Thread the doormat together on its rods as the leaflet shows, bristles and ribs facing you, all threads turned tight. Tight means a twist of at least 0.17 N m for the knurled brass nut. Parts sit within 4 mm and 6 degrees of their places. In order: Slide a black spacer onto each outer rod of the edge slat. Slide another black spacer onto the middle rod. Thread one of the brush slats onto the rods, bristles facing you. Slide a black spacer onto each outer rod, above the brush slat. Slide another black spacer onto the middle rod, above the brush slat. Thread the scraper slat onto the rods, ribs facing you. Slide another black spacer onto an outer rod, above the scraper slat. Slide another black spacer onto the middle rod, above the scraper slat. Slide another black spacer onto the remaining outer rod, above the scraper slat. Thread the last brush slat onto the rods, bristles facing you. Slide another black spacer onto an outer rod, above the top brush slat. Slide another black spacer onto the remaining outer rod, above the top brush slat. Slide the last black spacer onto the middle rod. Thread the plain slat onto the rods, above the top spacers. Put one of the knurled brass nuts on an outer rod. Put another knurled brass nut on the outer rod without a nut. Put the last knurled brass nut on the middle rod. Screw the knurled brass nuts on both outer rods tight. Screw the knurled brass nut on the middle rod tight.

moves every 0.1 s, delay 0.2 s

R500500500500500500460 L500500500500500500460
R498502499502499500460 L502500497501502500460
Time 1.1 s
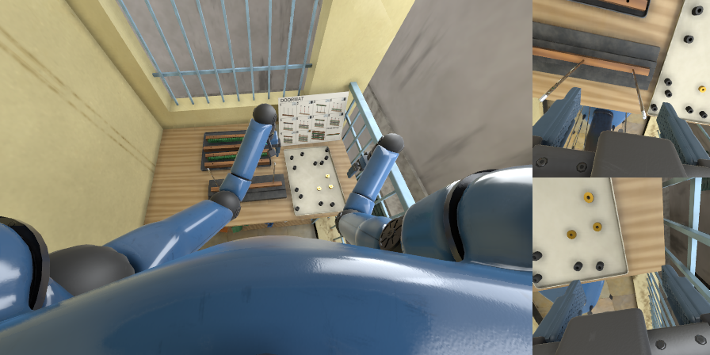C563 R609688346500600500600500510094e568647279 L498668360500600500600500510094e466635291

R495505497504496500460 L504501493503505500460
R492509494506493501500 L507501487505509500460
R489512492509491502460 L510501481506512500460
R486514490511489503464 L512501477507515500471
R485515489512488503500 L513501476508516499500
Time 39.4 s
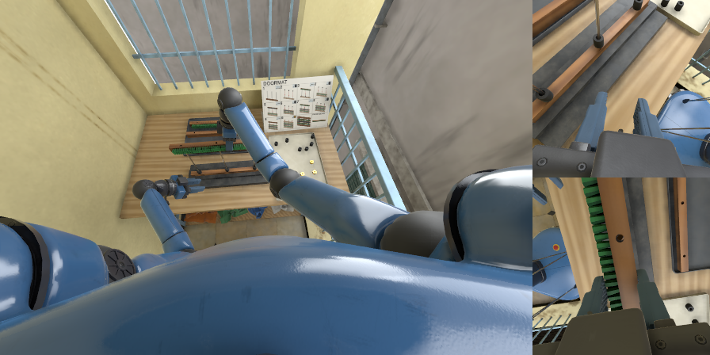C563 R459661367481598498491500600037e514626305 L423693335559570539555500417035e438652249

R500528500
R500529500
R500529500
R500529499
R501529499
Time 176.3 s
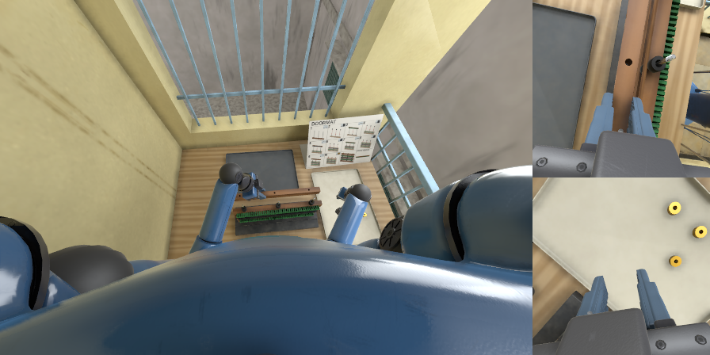C563 R598717325515596524584500446038e546652244 L496677317543590504509501400021e445653244

L506480481
L504490482
R500499499501501500500 L503496486
L502499492500500499500
R500500500500500500500
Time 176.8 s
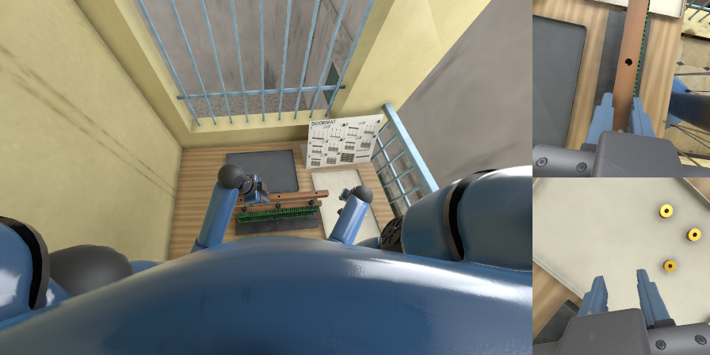C563 R601718324516596524583500444038e546652245 L499668308543590504509500400021e444653242

hold
L500499501
hold
hold
R509503496502499499500 L500502500
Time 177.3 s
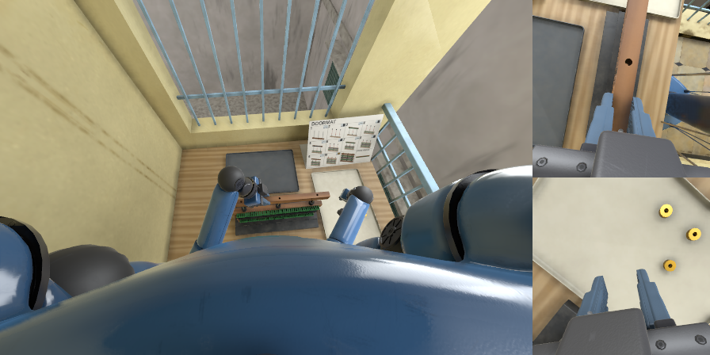C564 R600718324516596524583500444038e546652244 L499668307543590504509500400021e444653241

R519508492504497497500 L500506500
R529514488505496496500 L500507500
R537518485507495495500 L500506500
R543519483509494495500 L500506500
R544520482509493495500 L500506500
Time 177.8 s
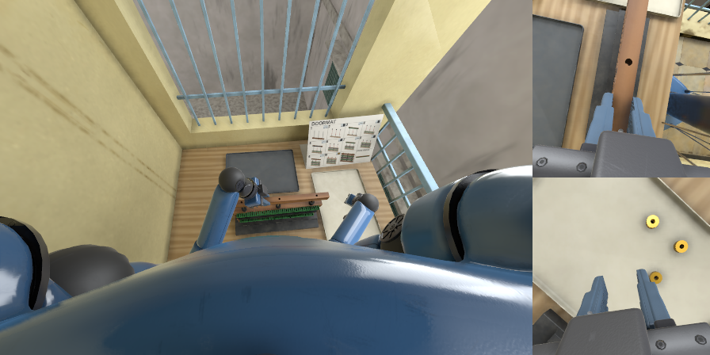C563 R613724320520592533586500449038e545652246 L499671308543590504509500400021e443653240

R540518484508494495500 L500504500
R533515487507495495500
R524510490505497496500
R516507493503498498500
R508503496502499499500
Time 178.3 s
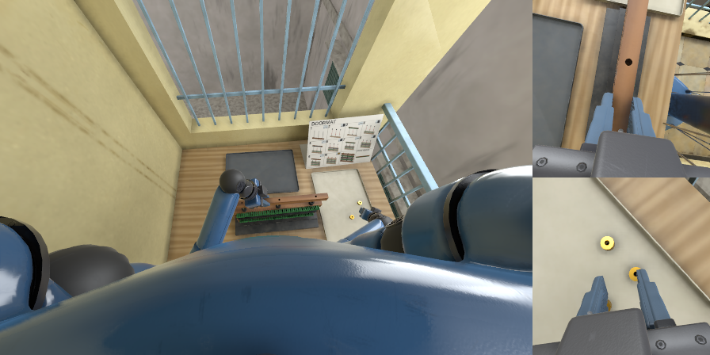C563 R632733312523585548591500458038e552653252 L499673308543590504509500400021e443653239

hold
hold
hold
R501509503 L500505500
R503518506 L500512500
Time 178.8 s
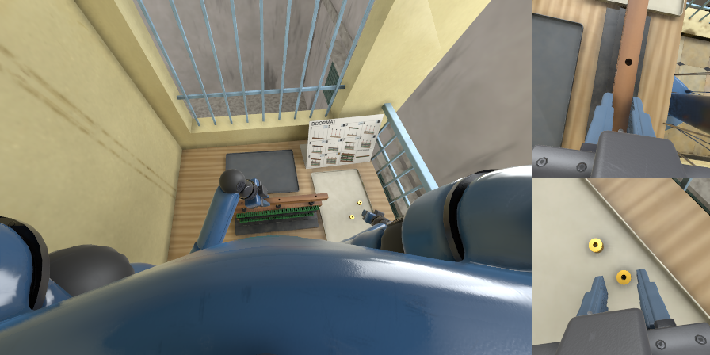C563 R634734311523584550591500459038e553653253 L499673308543590504509500400021e443653239

R503521507 L501517499
R503519506 L501517500
R502515504 L500513500
R501510503 L499509500
R500505501 L499504499
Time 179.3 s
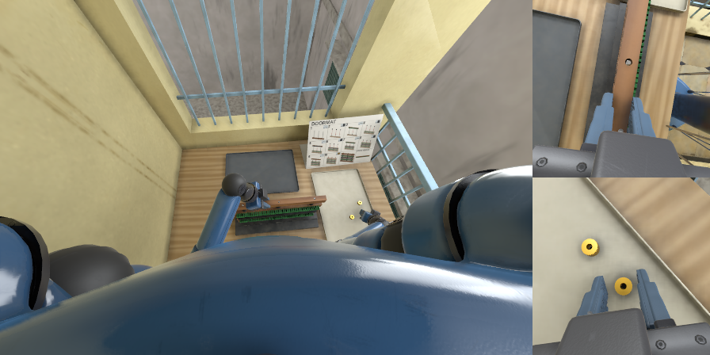C563 R636744314523584550591500459038e561652256 L499681308543590504509500400021e441653236

hold
hold
R500499500499500500462
hold
R500500500
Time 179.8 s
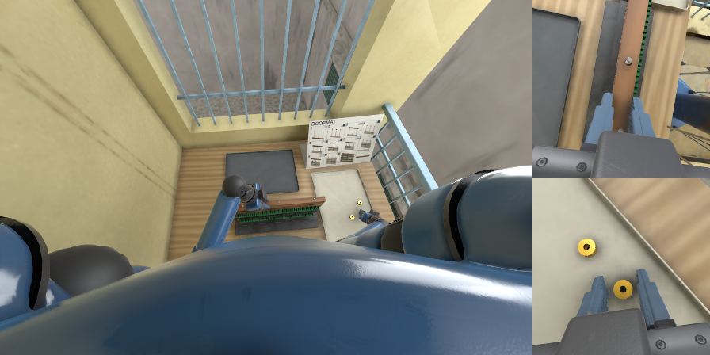C563 R636745315523584550591500459038e562652257 L499682307543590504509500400021e441653236

hold
hold
hold
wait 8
R500491500 L500500500500500500515
R499481500
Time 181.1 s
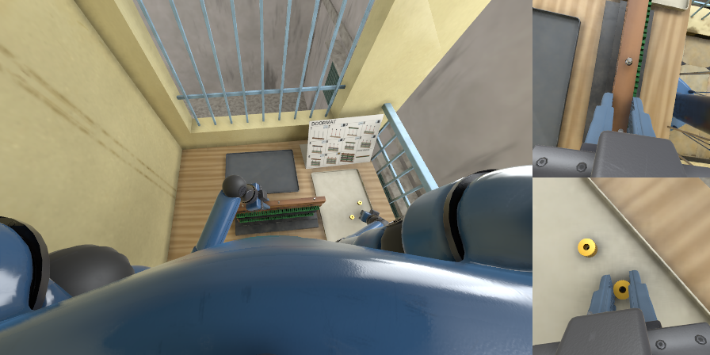C563 R636745315523584549591499459021e562652257 L499682307543590504509500400021e441653236

R493471502499501501500
R486465504498502502500
R480462506496503502500
R476462507495503502500
R474463508495503503500
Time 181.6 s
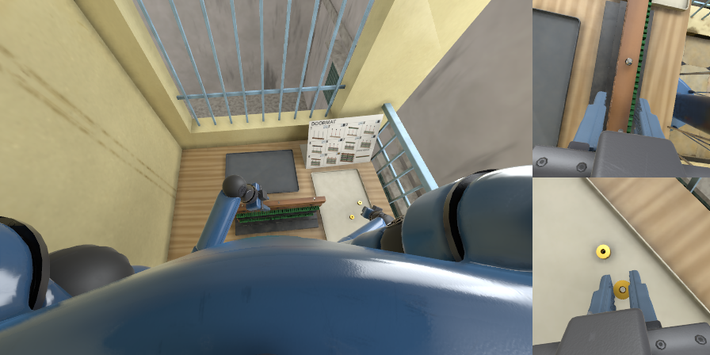C563 R632731316522586546590500457021e554653254 L499682308543590504509500400036e441653236

R472464508495504504500
R471465508495504504500
R471466509495504503500
R470466509494504504500
R470466509494504504500
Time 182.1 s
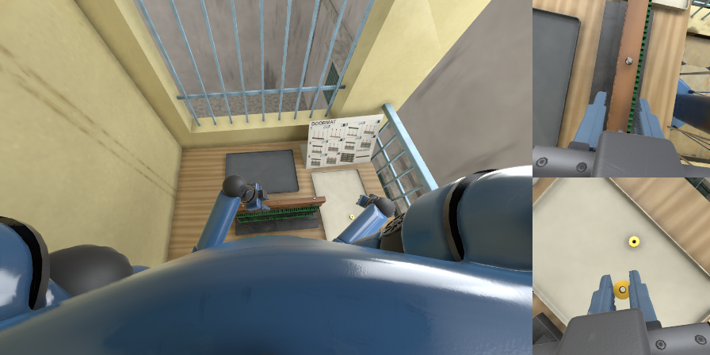C563 R615710320521591535586499450021e544652246 L499682308543590504509500400036e441653236

R473470508495503504500
R478476507496503504500
R484483505497502503500
R489488503498501502500
R494494502499501501500
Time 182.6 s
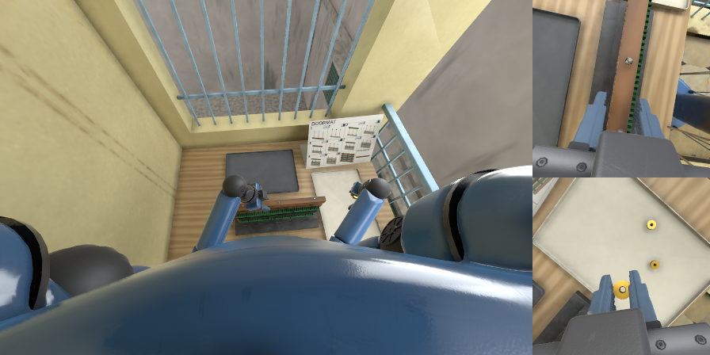C563 R602695324517595525583500444021e546652245 L499682308543590504509500400036e441653236

hold
hold
hold
R492495500500502500500 L500489500
R483489499501504499500 L498479501500499500500
R473483497502507499500 L488473504500495501500
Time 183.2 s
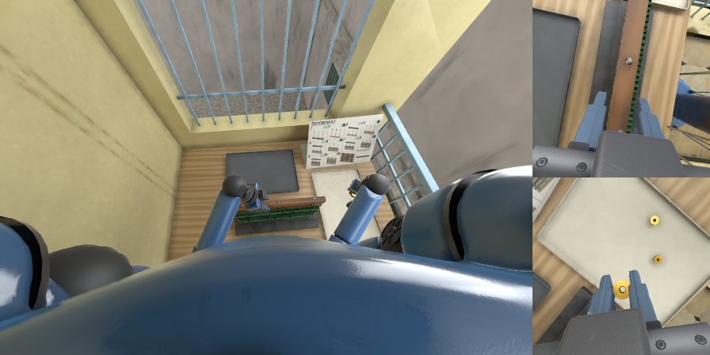C563 R600693324517596524582500443021e546652245 L499682307543590504509500400036e442653236

R466480497503508498500 L476472507499491502500
R462477496503508497500 L463481512499487502500
R459476495504509496500 L453492516499484503500
R459477495506508495500 L449499517499482503500
R459478493506507495500 L449502517499481503500
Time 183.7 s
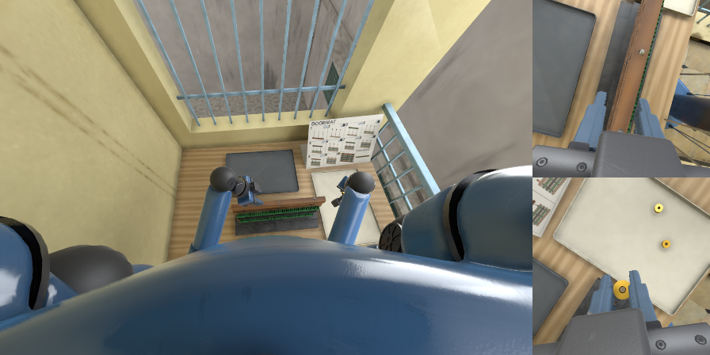C563 R583683323525593526573499432021e546651233 L487669312540591510525500403036e443653238

R458482490506507495500 L449505517498481504500
R459487488505508495500 L449506517498481504500
R463492487504507495500 L449507517498481503500
R468496489503505496500 L449507517498482503500
R476499491502504498500 L454507515499484503500
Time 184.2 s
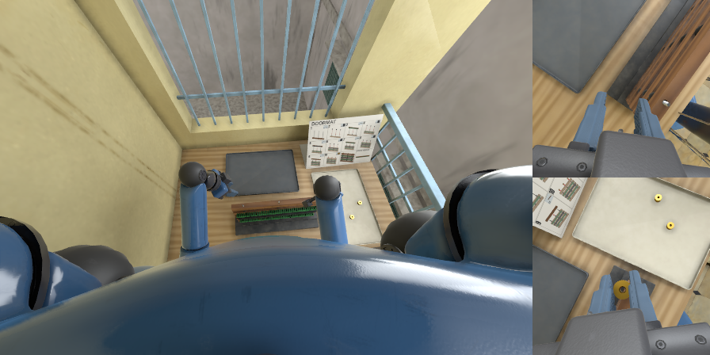C563 R560673318539587531563500422021e560649228 L459671321530593520557499418036e444653239

R485500494501503499500 L461506512499486503500
R493500496 L472504508499489502500
L482503505499493502500
L491502503
R500500500
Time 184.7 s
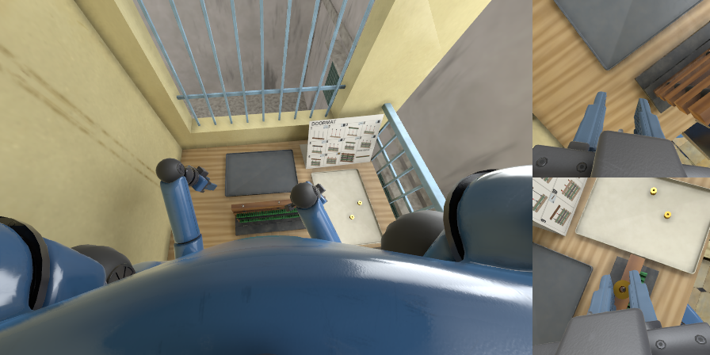C564 R551672314543584531558500419021e564649230 L439674327521595524576499435036e444653244

hold
hold
R500503500500500499500
R500506500
R500507500
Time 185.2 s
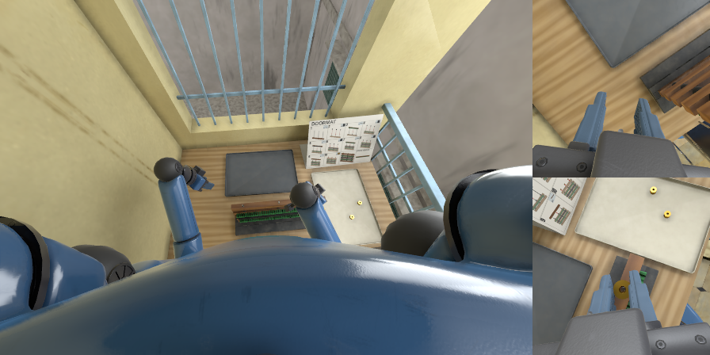C563 R551673314544584531558500419021e564649230 L437674328520595524577500436036e443653244

R500506500
R500507500
R500508499
R500506500
hold
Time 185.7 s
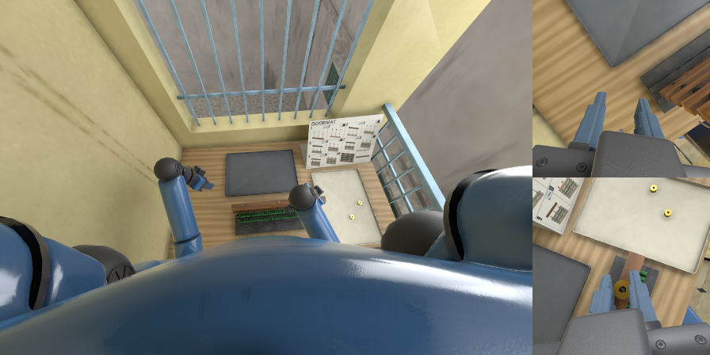C563 R551677314544584531558500419021e565649229 L437674328520595524577500436036e443653244

R500501500
hold
R500501500500500500514
hold
hold
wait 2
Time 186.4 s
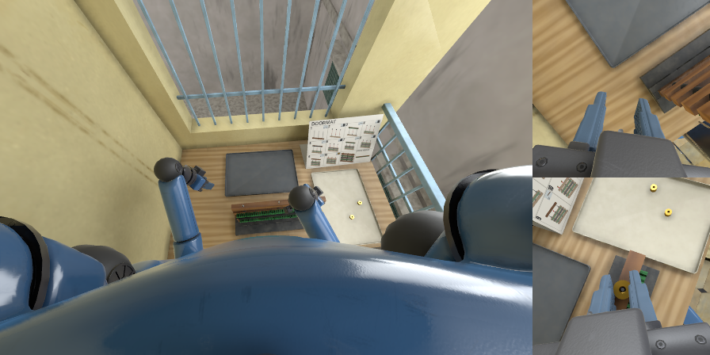C563 R551677314544584531558500419021e565649229 L437674328520595524577500436036e443653244

hold
R500500500
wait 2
R496491497
R494483495
R505483501499499502500
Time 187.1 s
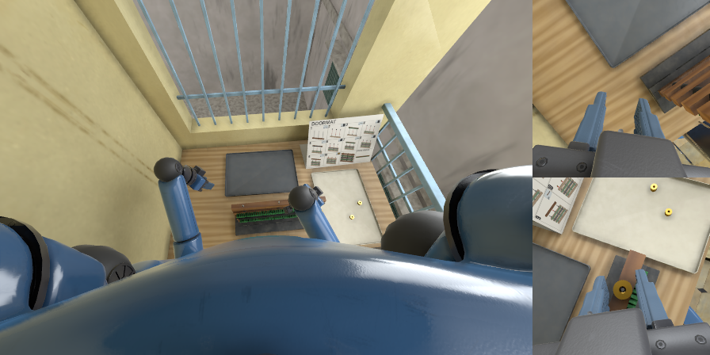C563 R551677313544584531558500419035e565649230 L437674328520595524577500436036e443653244

R520489509497498503503
R533502514496497504500
R540514517497496505500
R542522517497496505500
R541526515496496504500
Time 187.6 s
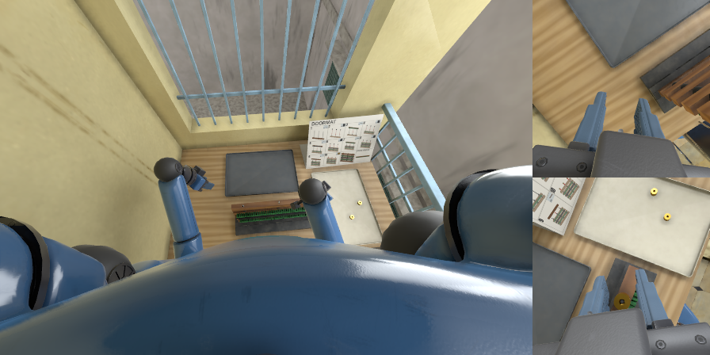C563 R560673317538588529561499421035e557649228 L437674328520595524577500436036e443653244

R540530513496495504500
R539532512497494504500
R537534509497494503500
R537535507497493503500
R537536505498492502500
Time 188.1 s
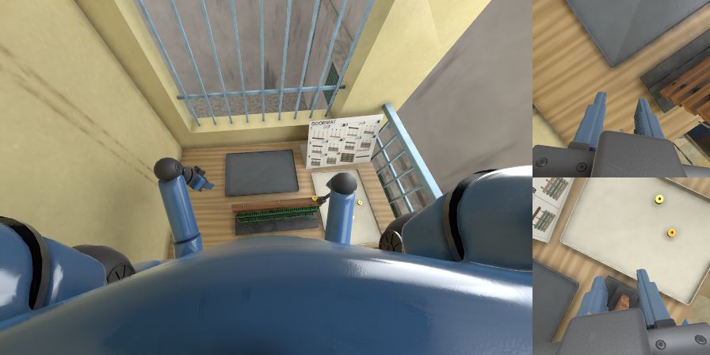C563 R582689325527593526568500427038e546651235 L437674328520595524577500436036e443653244

R536537504498492501500
R536537503499492501500
R537536502500491500500
R538535502500491499500
R539535502500491499500
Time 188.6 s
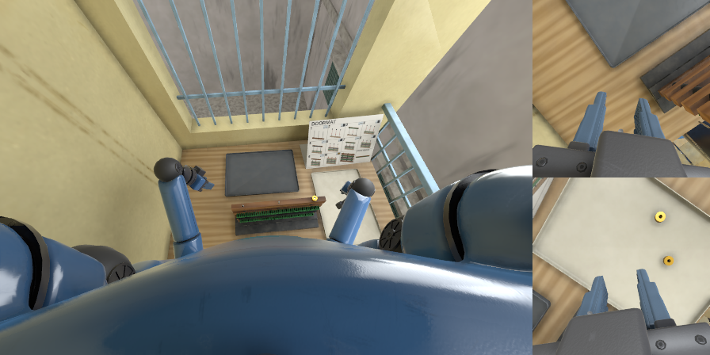C563 R600707327520594526578500437038e546652244 L437674328520595524577500436036e443653244

R539534502501490499500
R539532502502491498500
R535528502502492498500
R529524502501493499500
R521517501501495499500
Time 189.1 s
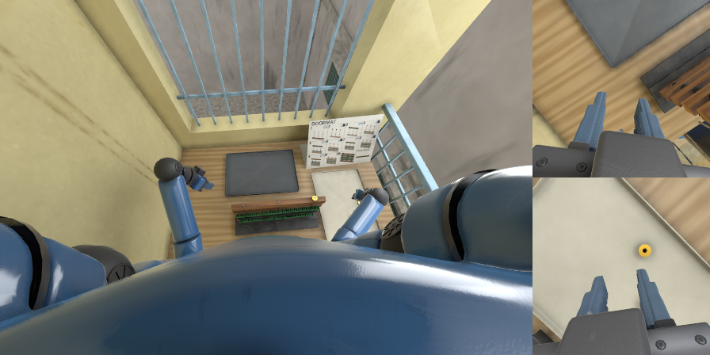C563 R624727328517593531588500453038e558652258 L437674328520595524577500436036e443653244

R514511501501497499500
R506505501
R502501500
hold
hold
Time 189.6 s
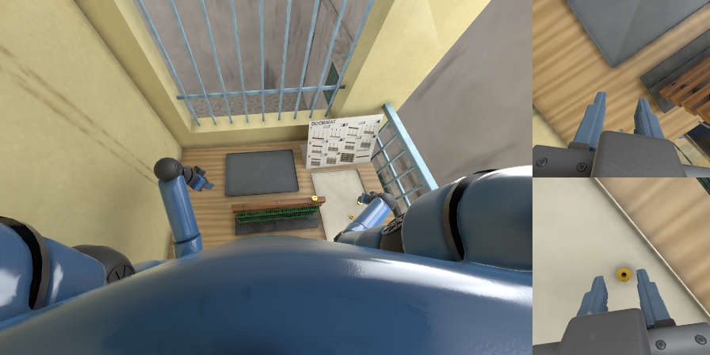C563 R632734329515593534591500459038e565651263 L437674328520595524577500436036e443653244

R501509501
R502519503
R502522504
R502520504
R502516503
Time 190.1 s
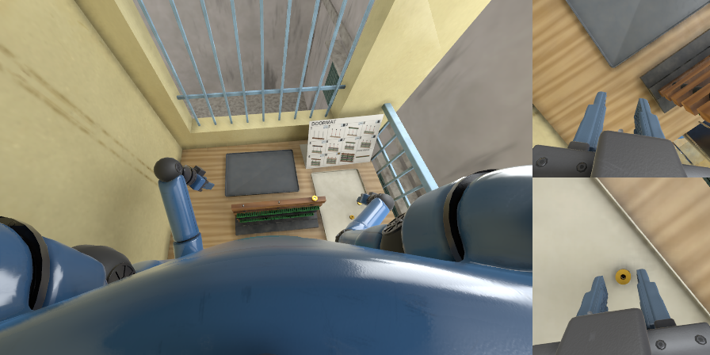C563 R633739330515593534591500459038e568650266 L437674328520595524577500436036e443653244

R501511502
hold
hold
hold
R500500500500500500462
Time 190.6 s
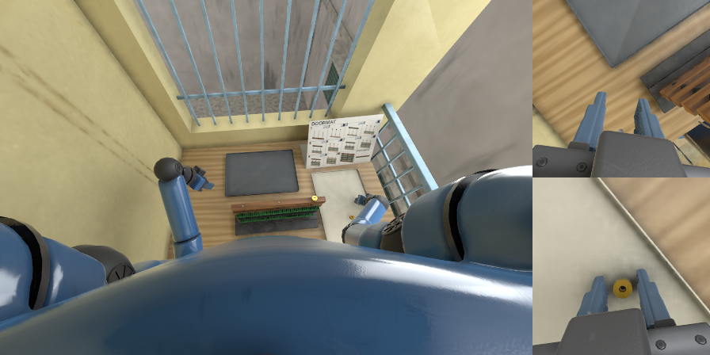C563 R633746331515593534591500459038e572649269 L437674328520595524577500436036e443653244

hold
hold
hold
hold
hold
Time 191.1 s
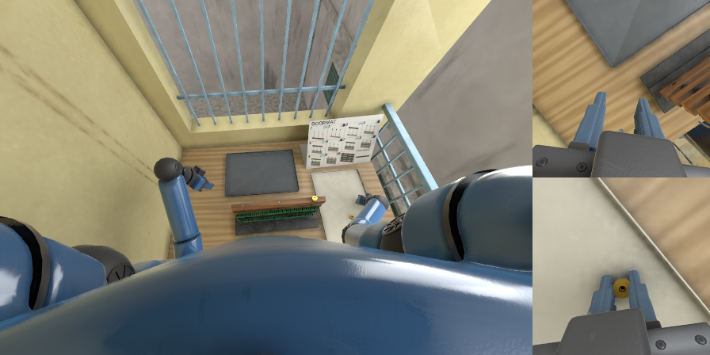C563 R633746331515593534591500459020e572649269 L437674328520595524577500436036e443653244

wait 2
R499490500
R496478500499499500500
R485470500499494500500
R472465501499490501500
R463464501499487501500
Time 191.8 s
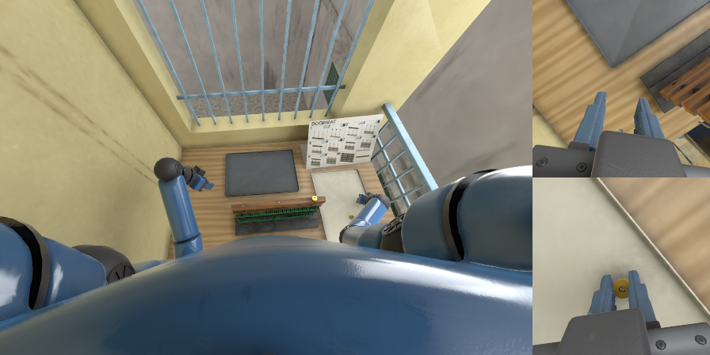C564 R632740331515593533592499460019e566651264 L437674328520595524577500436036e443653244

R458465501499486501500
R456466501499485501500
R455467501498485501500
R455468501498485501500
R454468501499484501500
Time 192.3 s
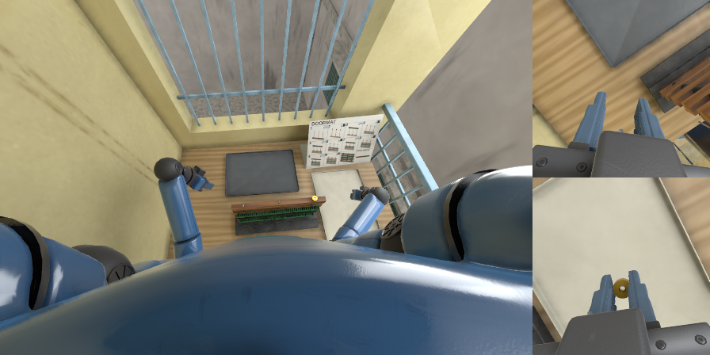C563 R611720332506594534599499484019e552653253 L437674328520595524577500436036e443653244

R453469500500484501500
R453469499500485500500
R453470499499485500500
R452471499499484501500
R451472498500484501500
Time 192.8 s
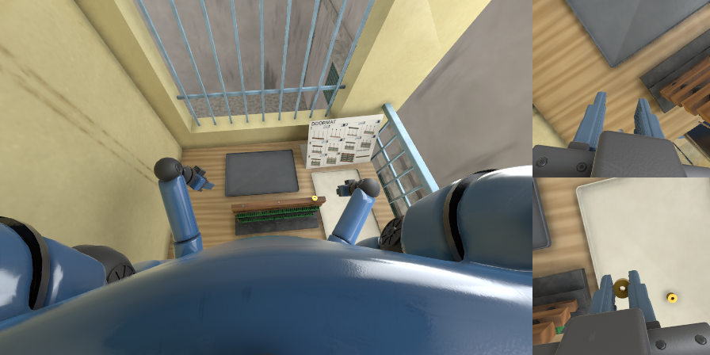C563 R586703332497595532599499512019e546652243 L437674328520595524577500436036e443653244

R450473497500484501500
R450474496500484501500
R449476495500484501500
R448478494500484501500
R447480493500484502500
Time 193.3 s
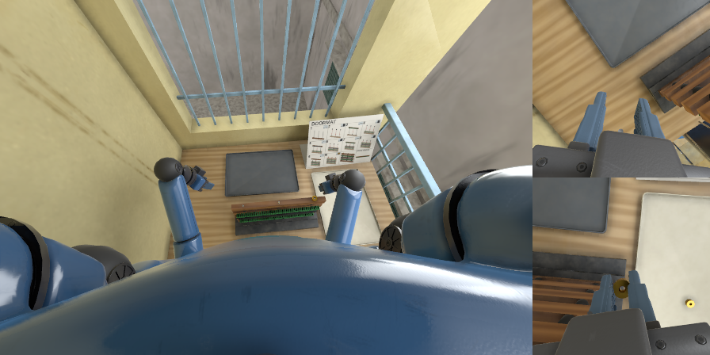C563 R559688330488595529591499541019e548651237 L437674328520595524577500436036e443653244

R447482492501484502500
R446484490501484502500
R446487488500483502500
R446489487500483501500
R445491486501483501500
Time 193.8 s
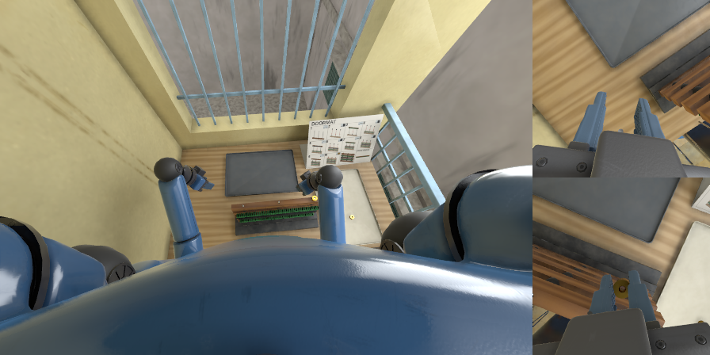C563 R530678325479594525576499566019e554651237 L437674328520595524577500436036e443653244

R445493485501483502500
R445494483500484502500
R445495482500484502500
R446497481500483502500
R448498481500483502500
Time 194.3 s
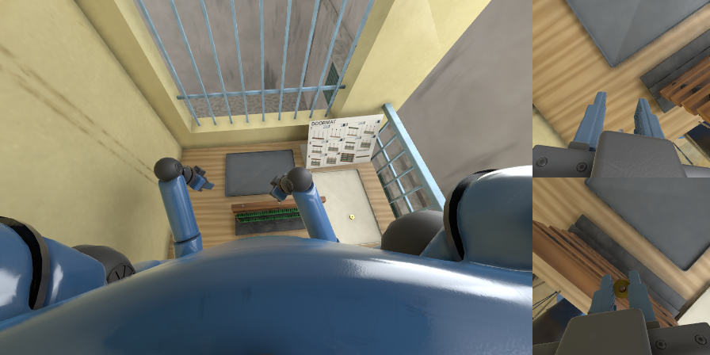C563 R501673316471594519552499585019e556652245 L437674328520595524577500436036e443653244

R453499482500486502500
R460499484500488502500
R471499488500491501500
R481500492500494501500
R490500496
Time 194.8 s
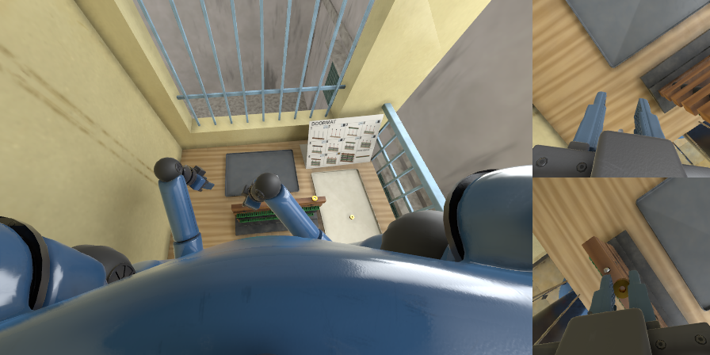C563 R477673307465593511528499596019e550653253 L437674328520595524577500436036e443653244

hold
R500499500499499500500
hold
R500500500500500500500
R500501500
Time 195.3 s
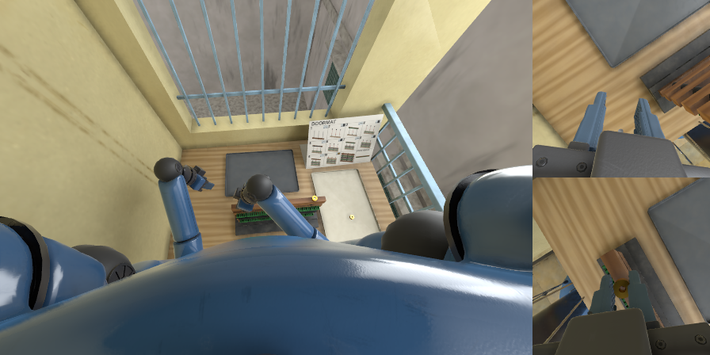C563 R473673306464593509524500597019e549653254 L437674328520595524577500436036e443653244

R500504499
R499507499
R500507500
R500507500
R500508500
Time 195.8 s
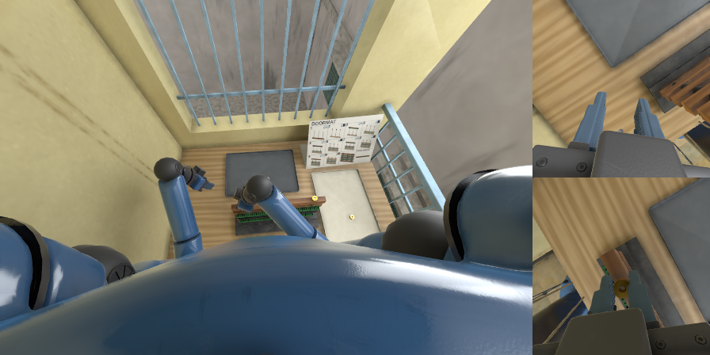C563 R473674305464593509525500597019e550653253 L437674328520595524577500436036e443653244

R500508500
R500505500
hold
hold
hold
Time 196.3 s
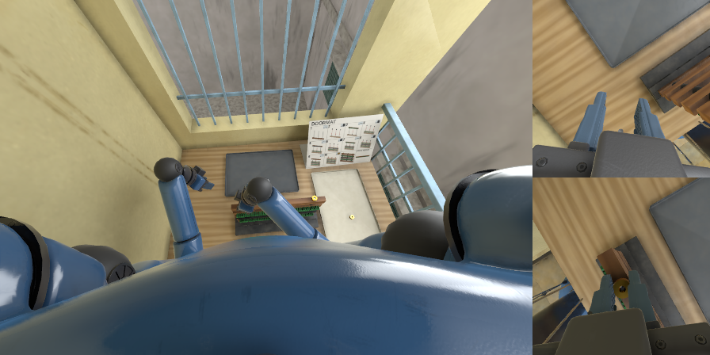C563 R473678306464593509525500597019e551653253 L437674328520595524577500436036e443653244

R499502500500500500516
hold
hold
R500501500
hold
hold
